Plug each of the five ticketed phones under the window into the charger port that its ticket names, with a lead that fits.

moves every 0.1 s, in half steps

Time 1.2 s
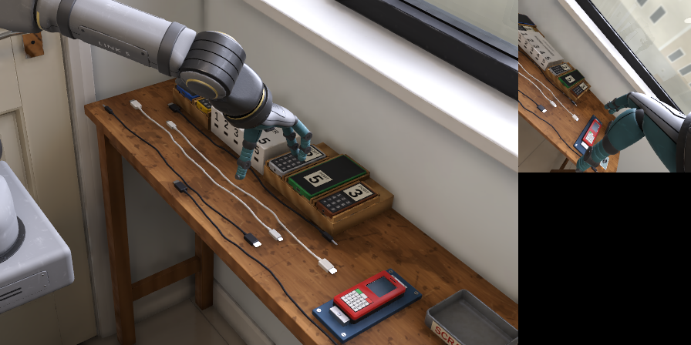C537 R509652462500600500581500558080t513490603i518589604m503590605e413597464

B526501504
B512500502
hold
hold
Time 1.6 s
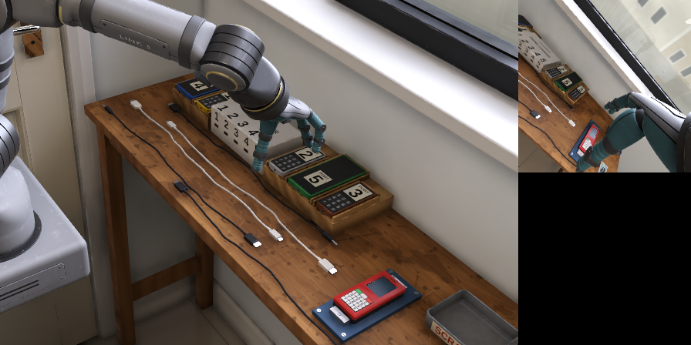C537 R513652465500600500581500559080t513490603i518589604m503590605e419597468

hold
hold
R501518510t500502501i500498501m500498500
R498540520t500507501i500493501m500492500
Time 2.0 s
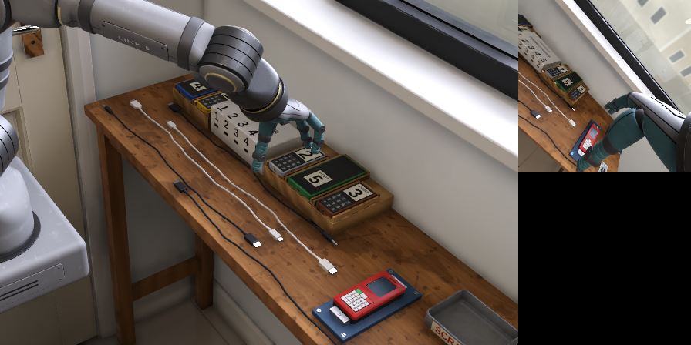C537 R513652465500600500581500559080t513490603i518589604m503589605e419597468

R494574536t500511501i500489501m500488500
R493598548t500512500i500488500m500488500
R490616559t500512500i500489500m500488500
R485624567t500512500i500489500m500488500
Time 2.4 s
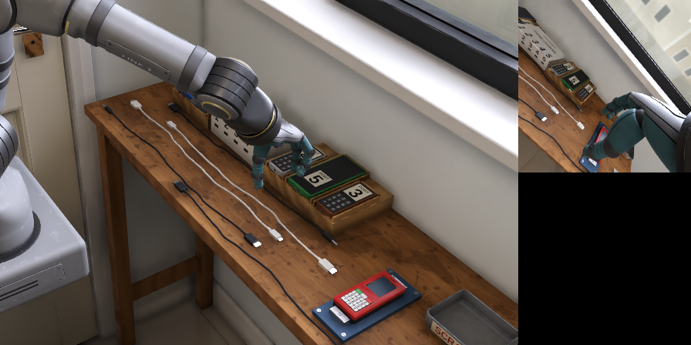C537 R512669473500600500581500559055t513505604i518573605m503573605e419597469

R477624574t500514500i500488500m500488500
R470620581t500513500i500489500m500488500
R459612586500498500500t500511500i500489500m500489500
R451602594t500505499i500495499m500498499
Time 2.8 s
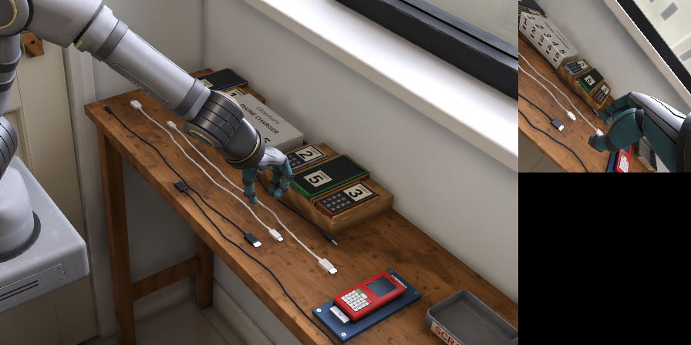C537 R507688487500600500581500559026t513520605i518559606m503559605e422598471

R440590601t502522493i499484495m500492497
R431580606t500502500i500498500m500498500
R423564607t501512496i500491498m500495499
R417552608t499492502i501506502m500501501
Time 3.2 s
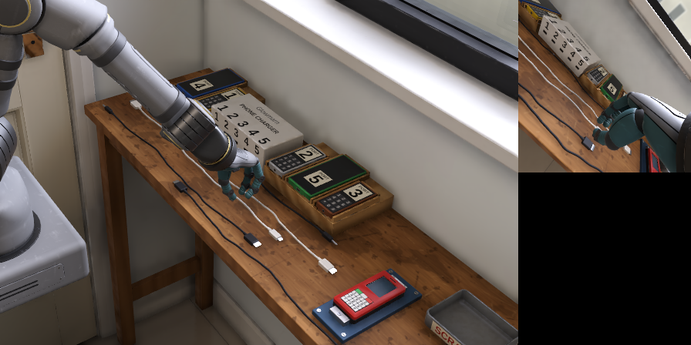C537 R496701504501600500580499559009t513531602i517550604m503555604e423598473

R413538604t499493502m500501501
R412530600
R417528590500498502500
R423532583
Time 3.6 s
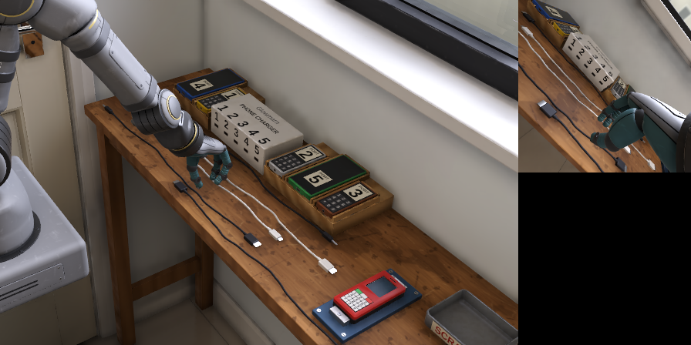C537 R482706520500600500580500560021t512523604i518556605m503556605e420597478

R437534572
R450532555
R466526537
hold
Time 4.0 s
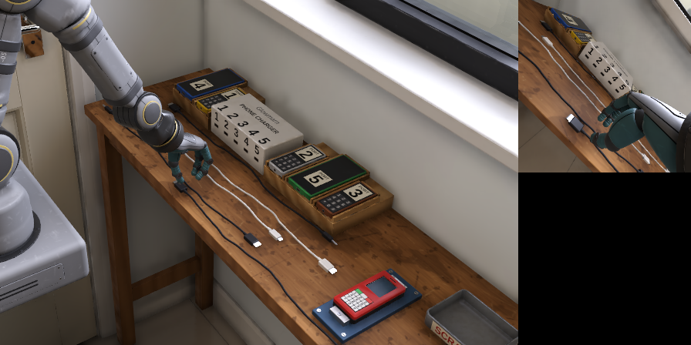C537 R474711529500600500580500560021t512522604i518556605m503556605e418598487

hold
R500502504
hold
hold
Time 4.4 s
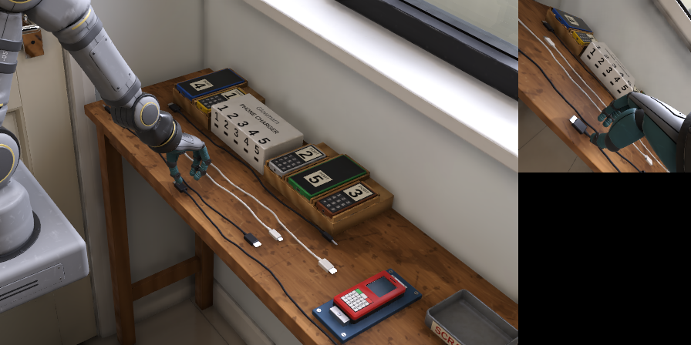C537 R473712529500600500580500560021t512522604i518556605m503556605e418599489

R491508507500502500500
R483516514500504500500
R478528516
R480534516500504500500
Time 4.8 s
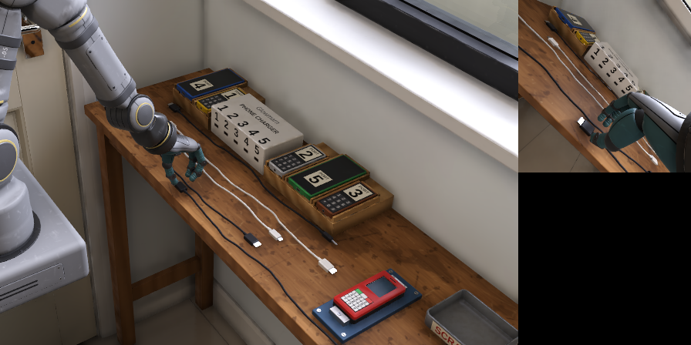C537 R470715531500600500581500559021t512522604i518556605m503556605e416600494

R489534509
R496528504e489520547
R500520502
R500516500
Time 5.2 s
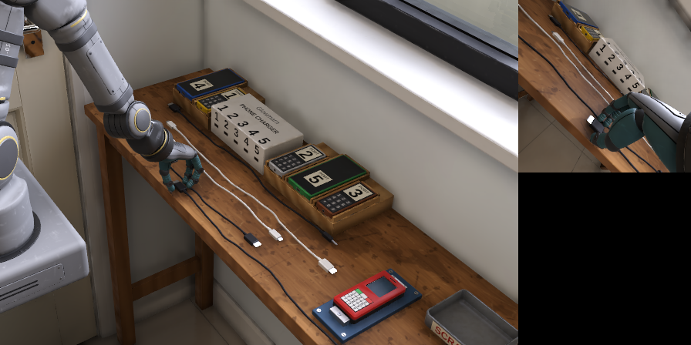C537 R469719532500600500581500558021t512522604i518556605m503556605e415603502

hold
hold
hold
Rt501503500i500498500m500497500
Rt501506500i500496500m500495500
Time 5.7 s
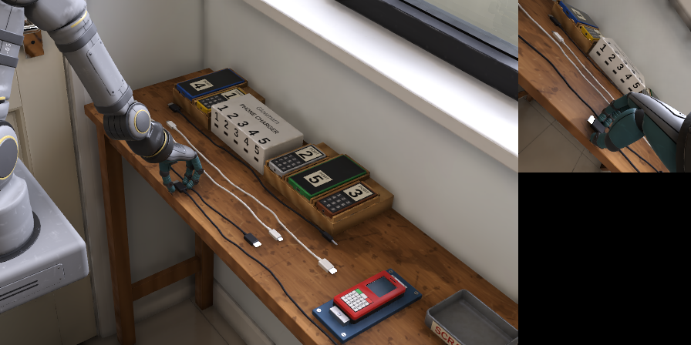C537 R469719532500600501581500558020t512523604i518556605m503556605e415604503

hold
Ri500496500m500495500
Rt501509497i499494498m500495498
Rt503529486i499481492m501488495
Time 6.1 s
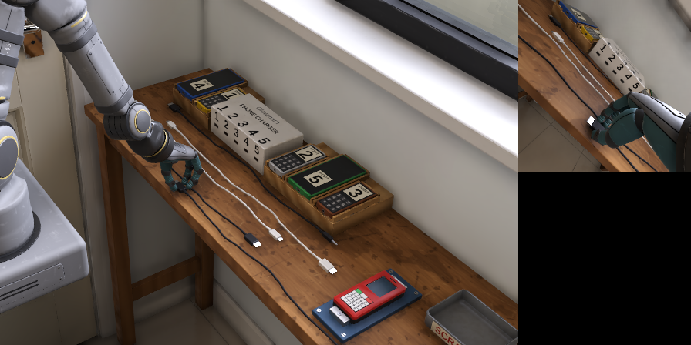C537 R470719533500600501581499558014t513527605i518553605m503554606e415604503

Rt507543471i499471484m501482491
Rt507542470i498470483m501482491
hold
Rt507540472i498471484m498483492
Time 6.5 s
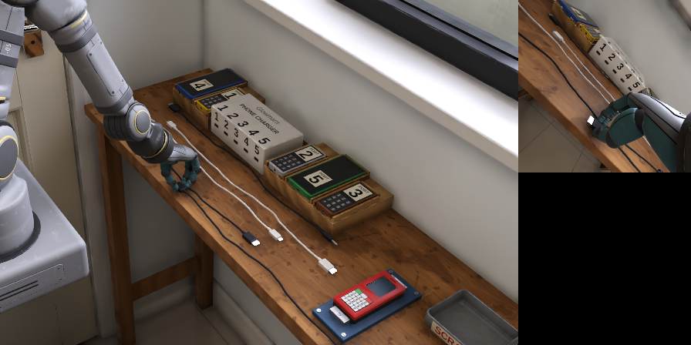C537 R470720532500600500581500558009t513530604i519551605m509553605e415604503

Rt506538475i498474486m495484493
Rt506534480i498477489m496485494
Rt505529486i498481492m500487496
Rt504523490i500484494m502490496
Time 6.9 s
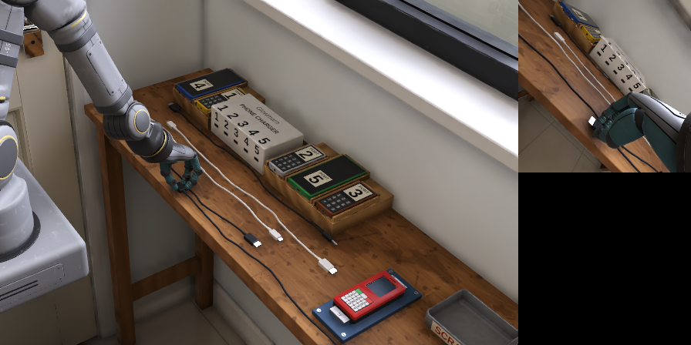C537 R469720533500600500581500558009t512530604i515552605m502552605e414604503

Rt503518494i502487496m501492498
Rt501514496i504490497m501494498
Rt500511497i501492498m500495499
R500498500t500508498i500495499m500496499
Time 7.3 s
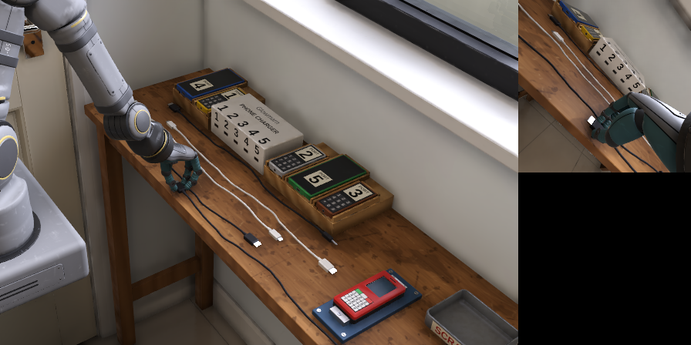C537 R470719532500600500581500558011t513528605i518552605m504552605e415604503

R498488500t500507498i500496499m500497499
R497470506498504500500t500506498e473486485
R494448516498510500500t500505498i500497499e452478477
R485440531500520500500t500505499e429482489
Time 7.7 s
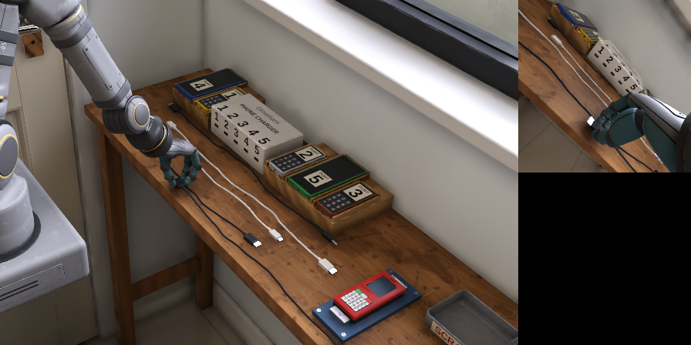C537 R469717533500600500582500557012t513527605i518552605m503552606e411602501

R477444546500530500500t500507498i500497499e409496507
R470456559500540500500t500511497i500494498m500496498
R465466571500546498500t501515495i499492497m500495498
R460474576502548498500
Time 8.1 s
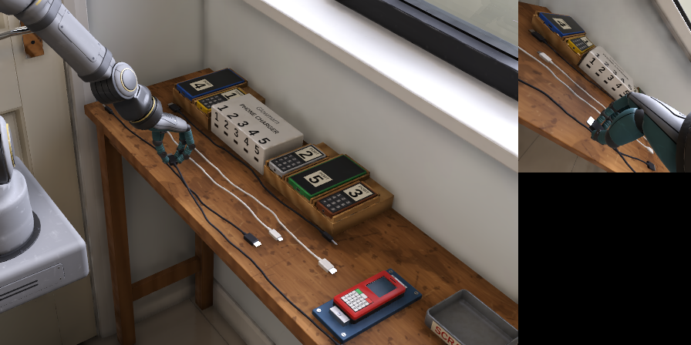C537 R465708541500600499592501539011t513527605i518551605m503551605e396603504

R458480578502548498500t501516495i499491497m500494498
R458484578502550498500t501518494i500490496
R458486578500550498500i500489497m500493498
R460488580500550498500t501517495i500490497
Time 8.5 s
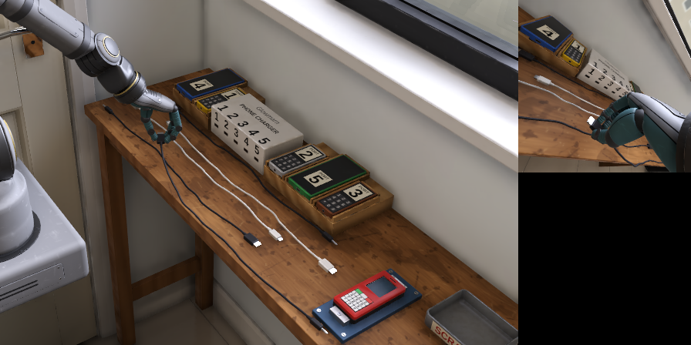C537 R458705554501600500599499512011t513528605i517551605m503551606e386608509

R462488579500550498500t501515495i500491497m501494497
R477488572500550500500t501511497i500493498m501495498
R504490561500550500500t500509497i500495498m501496498
R534492538500548500500t500507498i500496499m500497499
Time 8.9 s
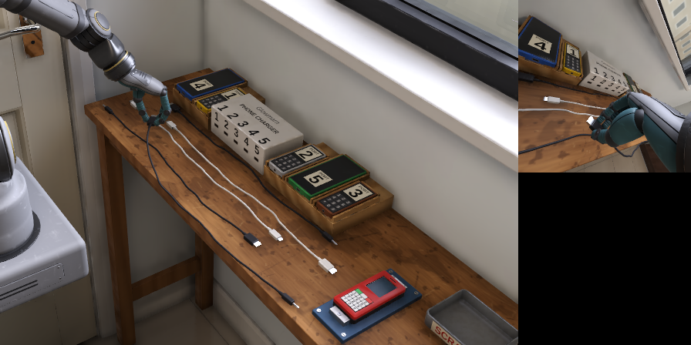C537 R454703567501600500599499484011t513527605i518551605m504551606e388613516

R560498506500548500500t500507498i500497499
R572500479500548500500t500506499
R578504464500550500500t500505499i500498500m500497499
R581506456500550500500
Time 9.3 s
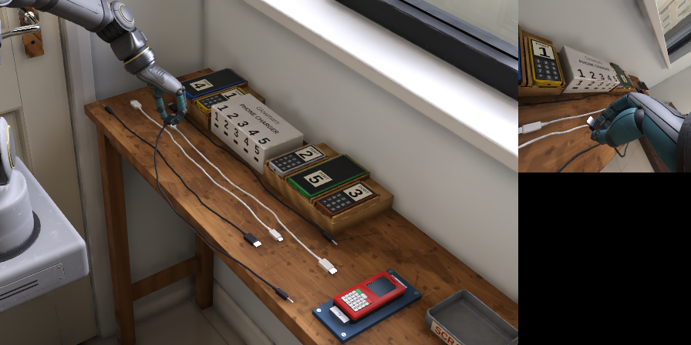C537 R464703566501600499591498458012t513527605i518552606m503551606e397617521

R581508456500550498500m500498499
R579514456500548498500t500505499
R574526459500548498500
R567538468500542500500t500504499
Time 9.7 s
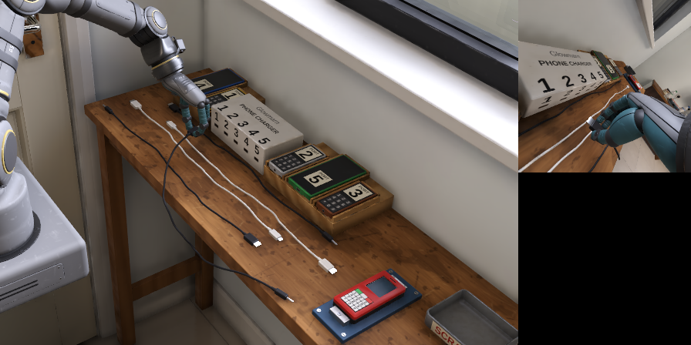C537 R475705560502600499578498437013t513527605i518552606m503552606e408621524

R558548482500532500500e573544513
R547548495500520500500e563542510
R536536504e550534507
R525522507i500498499e534524503
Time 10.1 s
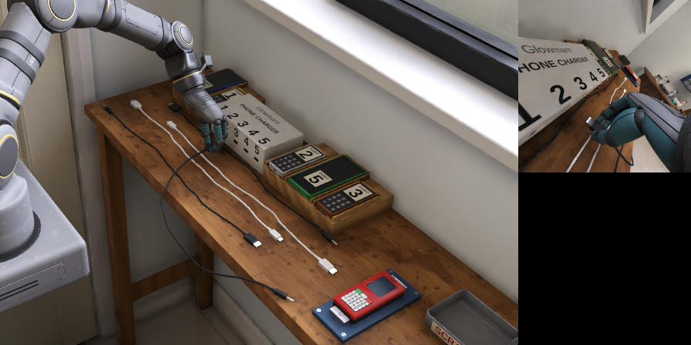C537 R485713557502600498565497424013t513526605i518552606m503552606e418628526

hold
hold
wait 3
R502498500
hold
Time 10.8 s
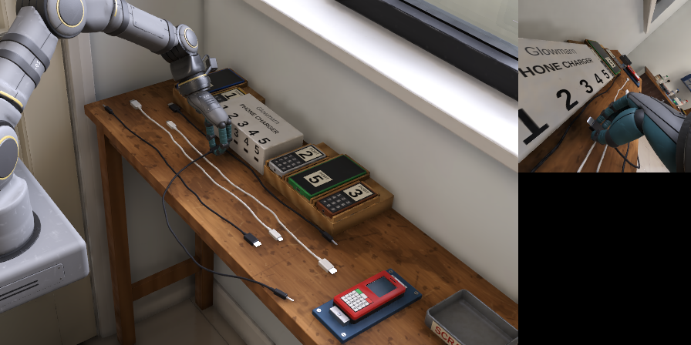C537 R486714558502600498565497424013t513526605i518552605m503552606e421629526

hold
R500498498
hold
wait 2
R508500503500504500500
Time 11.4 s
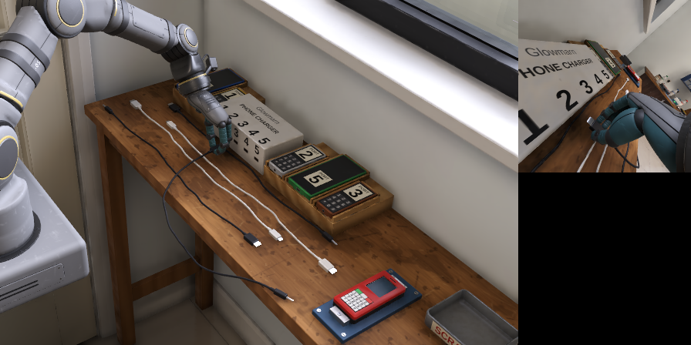C537 R486714558502600498565497424013t513526605i518552606m503552606e421629526

R515500508500510500500
R521500510500516500500e530528503
R523498510502518500500e538530502
R519498510502514500500
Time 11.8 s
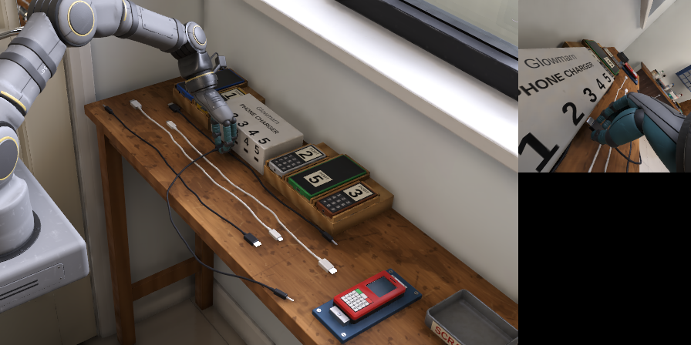C537 R489714560502600498558497419013t513526605i518552605m503552606e424633527

R517500508
R511500507500504500500
R510500505e519512496
R510498505e519508494
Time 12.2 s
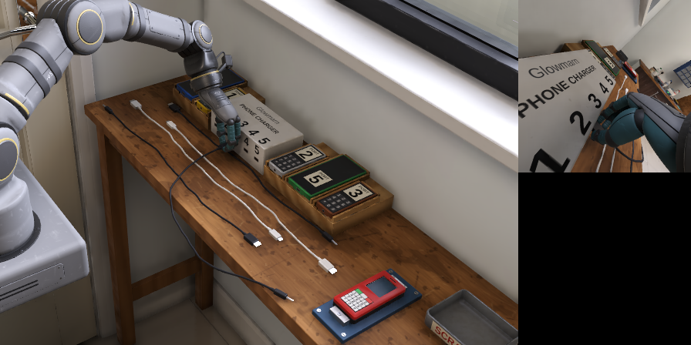C537 R491714561502600498556497417013t513526605i518552605m503552606e428636527

R510498503t501508498i499496499m500497499e519508496
R508498505498504500500t502519493i499489496m500493497e516516500
R508500505496508498500t504532485i499481492m500488495e516526502
R507500507496510498500t507539477i499475487m501485492e516532506
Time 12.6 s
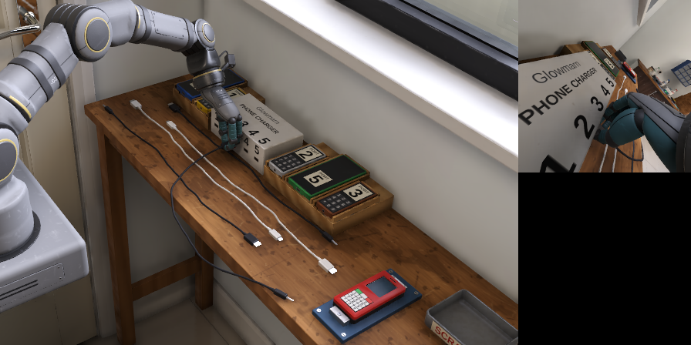C537 R492714562502600497554496416010t512528605i519551605m503551606e430638526

R509500507494512495500e516538504
R507500507494512495500e516540504
R509502507494510495500
R509500507496508498500t508537478m500484492
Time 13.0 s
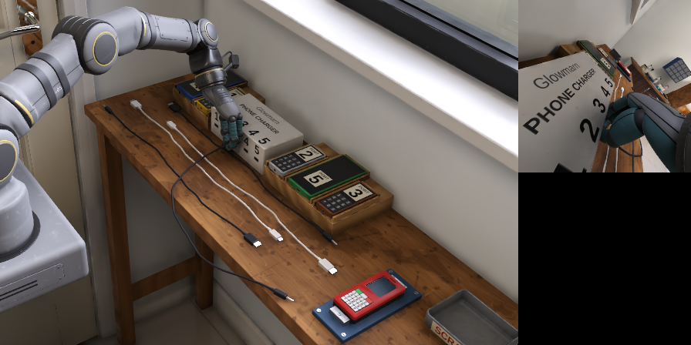C537 R493714563504600493548492413009t510529604i518550605m504552606e433644527

R509500507
R511500507
Re512518499
R510500505
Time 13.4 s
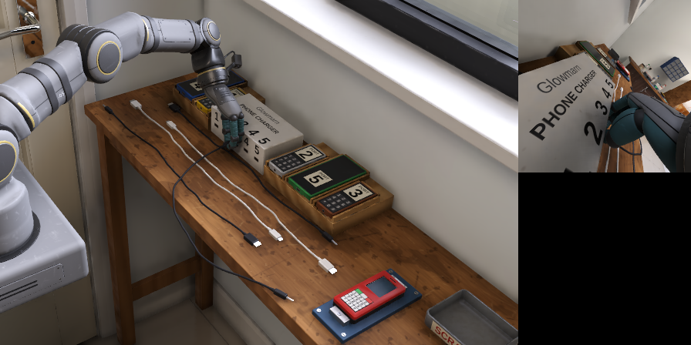C537 R494714563504600492547491412009t509529604i517550605m503552606e434648527

R510500505t511537478
R510500505
hold
hold
hold
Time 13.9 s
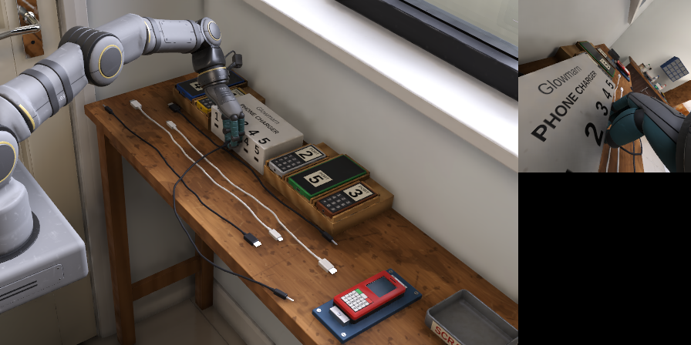C537 R494714564504600492547491412009t509529604i517550605m503552606e435649527

R506500503500500500500t509529486i499481492m501487494
R504500500t503511497i500493498m500495498e509498495
R502500500t500499500i499501500m500501500e511494493
R502498498t499499500i498501500
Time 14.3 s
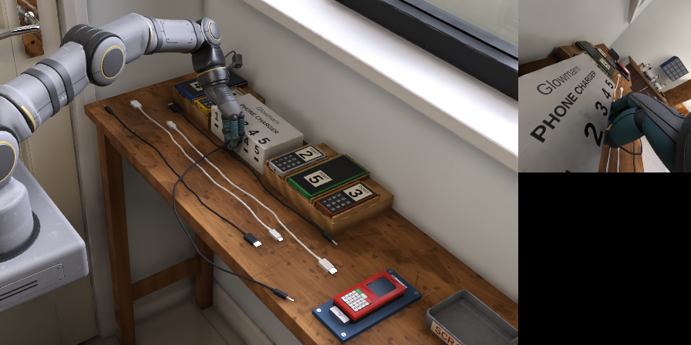C537 R494714563504600492547492412013t509528604i518552606m503554606e436648526

R498498498t500499500i499502500m500501500
Rt501498500i500502500m500502500
R494498495502496502500t501494499i500505499m500504499
R493498491504492502500t503494500i500505500
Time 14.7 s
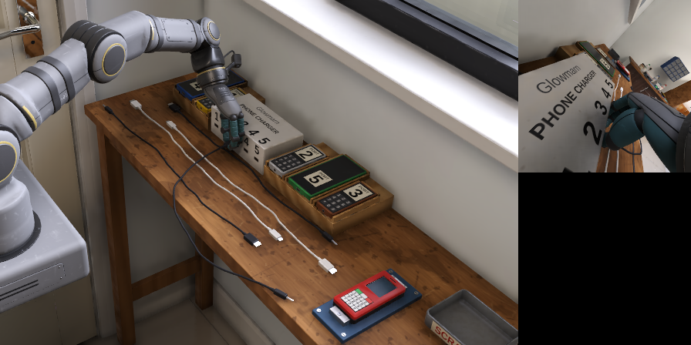C537 R493714563504600493548492412020t509524604i517555605m503557606e436646525

R489498487508486505500t503497500m501500499
R485496484511482507500i500499500
R482496482511482507500t501501500
R480494482510484505500t501501500m500499500
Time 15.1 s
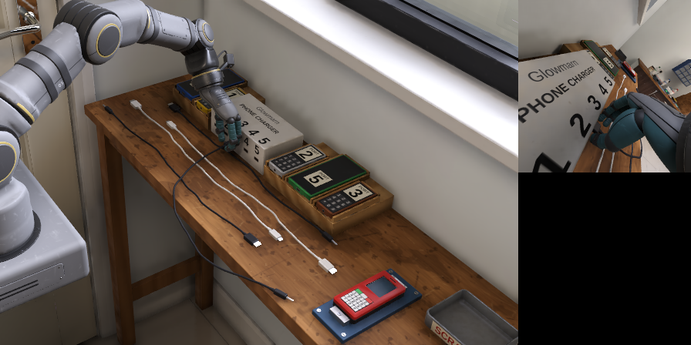C537 R491713561501600499556498417021t512522604i517556605m504557605e435636522

R483496486
hold
hold
R500500498500500502500
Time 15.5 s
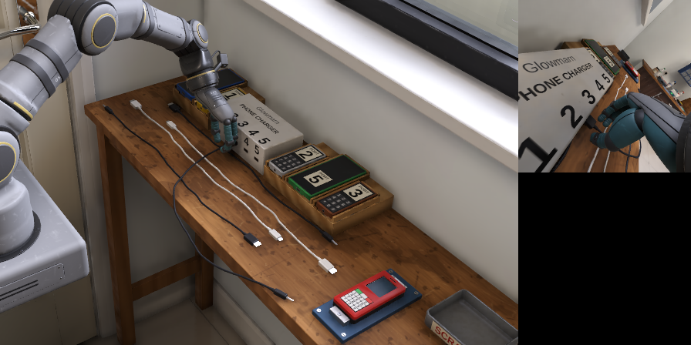C537 R489713560500600500558500419020t513523604i517556605m504556605e434631520

hold
hold
hold
R496480496
R495460491500502500500
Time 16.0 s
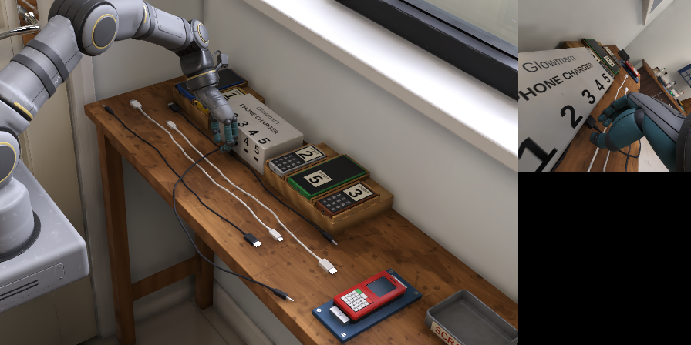C537 R489713560500600500558500419020t513523604i517556605m504556605e434630520

R492440479500510500500
R496432463500520500500i500501500
R504444442500530500500
R516464423500538500500
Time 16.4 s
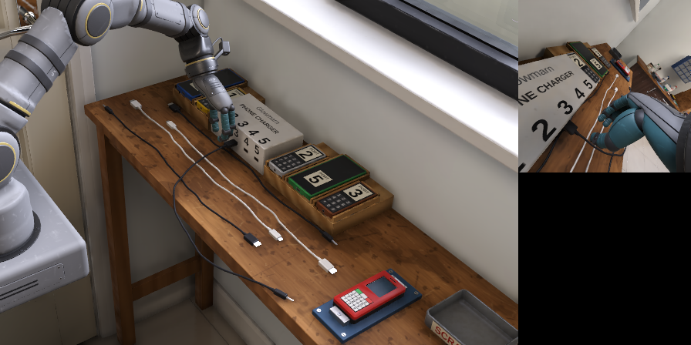C537 R488703555500600500551500414021t513523604i517556605m504556605e433624516

R523484410500544500500
R528494402500548500500
R528500402500548500500
R530500402500548500500
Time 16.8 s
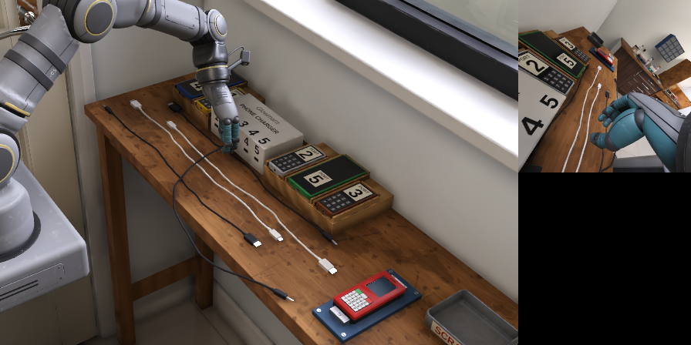C537 R492701540500600501528501404021t513523604i517557605m504556605e436620511

R528502402500546502500e532494461
R528500402498546502500e537496453
R528502402498546500500e537498453
R528502402500548500500e535498451
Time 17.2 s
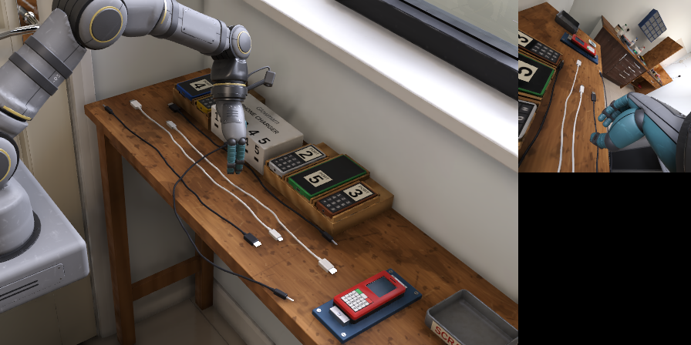C537 R496701524500600500502500400021t513523604i517557605m504556605e441619504

R526504402500548500500e535500451
R526504402500548500500e535504447
R526504402500546500500e536506445
R526504402500546500500e536510443
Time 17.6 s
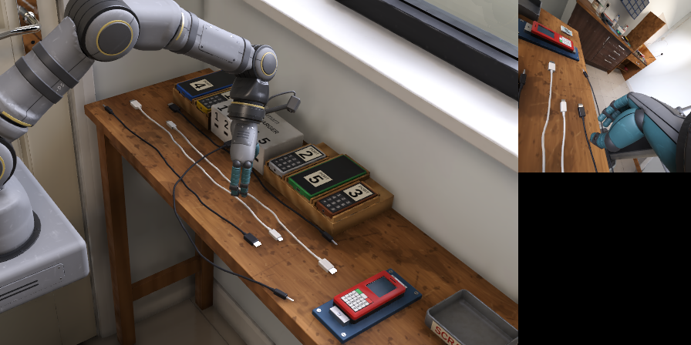C537 R500702511500600500478500402021t513523604i517557605m504556605e447620495

R526504402500546500500e534512443
R526506402500548500500e531514447
R524506402500548500500e532518443
R524508402500548500500e530520443
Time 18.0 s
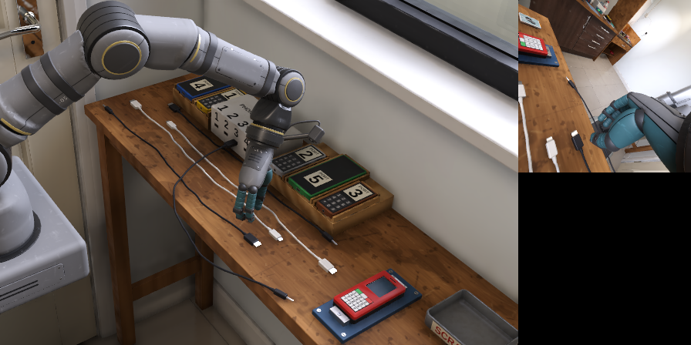C537 R504703495500600500453501412021t513523604i517557605m504556605e452622486

R524508402500546500500e530526437
R524512402500546500500e530530441
R521522408500544500500e528536442
R521530414500540500500e528542444
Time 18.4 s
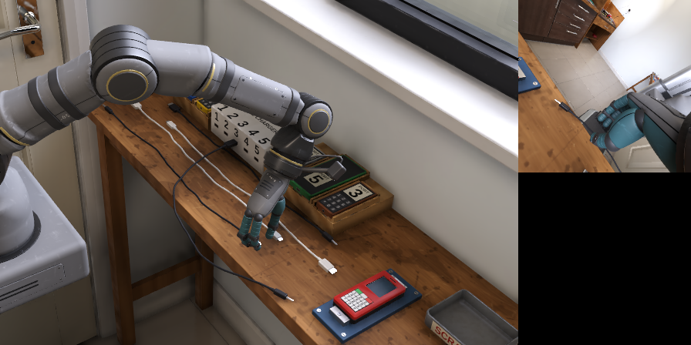C537 R509705477500600501429501429021t513523604i517557605m504556605e457626476

R515534429500530500500e523538454
R511530447498520500500
R507520469
R503510486
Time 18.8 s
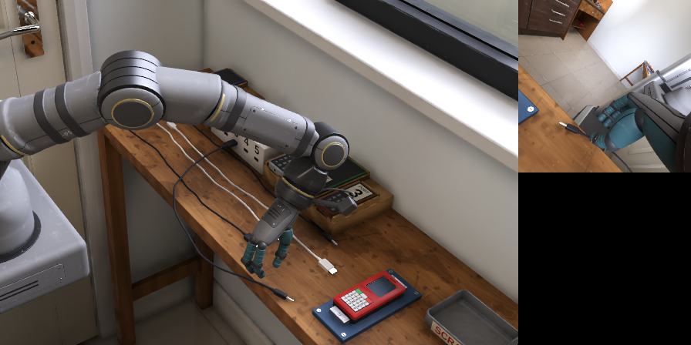C537 R511710467500600500420500440021t513523604i517557605m504556605e460632470

R500504496500500500500
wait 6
R500500502
hold
hold
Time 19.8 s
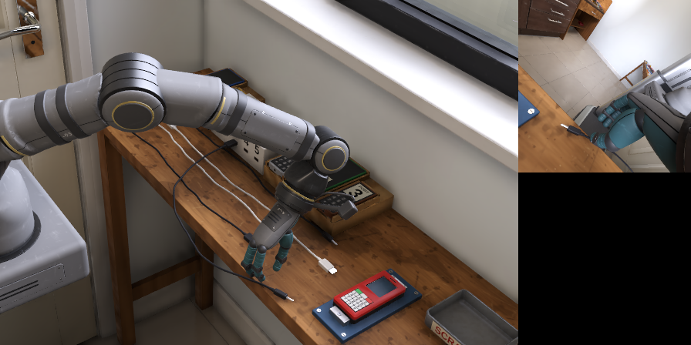C537 R511711467500600500420500440021t513523604i517557605m504556605e460632470

B504500500
B516501500
B532502500
R506502505 B546503499
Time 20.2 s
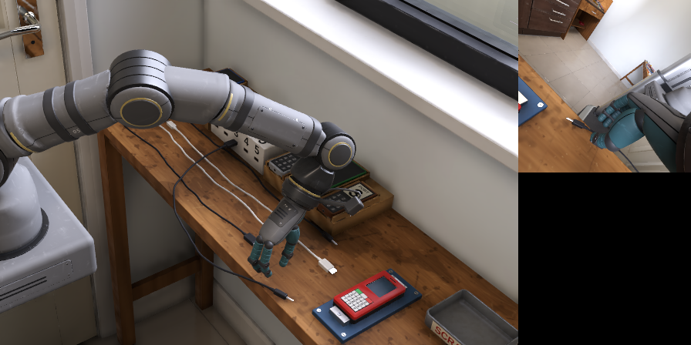C537 R515710471501600500420501440021t513523604i517557605m504556605e465632474

B552503499
B550503500
B541502500
B527502500
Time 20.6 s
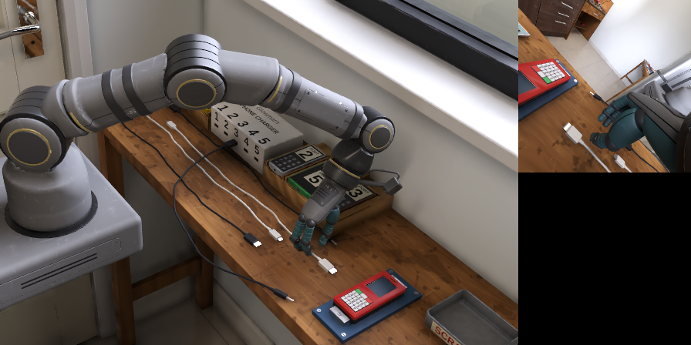C537 R532711484500600500420500440021t513523604i517557605m504556605e481632487

hold
hold
hold
hold
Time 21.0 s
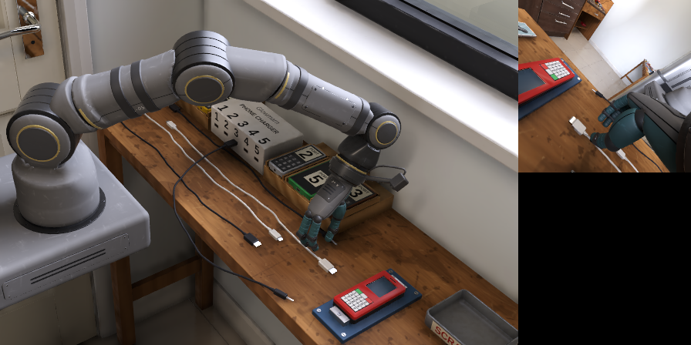C537 R534710485500600500420500440021t513523604i517557605m504556605e483632489

hold
hold
hold
R505510492t500498500i500501500m500502500
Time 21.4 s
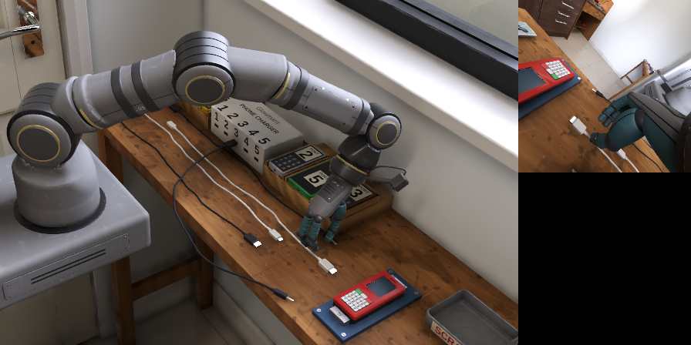C537 R534711486500600500420500440021t513523604i517557605m504556605e483632489

R512520485500502500500
R514534481
R512540483
R507538489500502500500e511532489
